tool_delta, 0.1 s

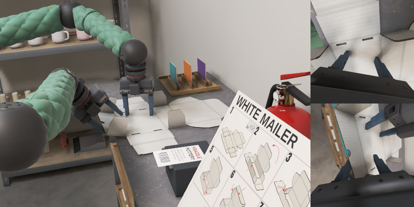R -176 495 1175, 56 75 34, 74 -64 21, 65. L -92 515 1285, -1 100 0, 99 0 -15, 74. Base. Camera 1331, -3 36 93, 100 7 0

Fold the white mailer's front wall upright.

R499501500500500500460 L500499504500500501501 B500500500
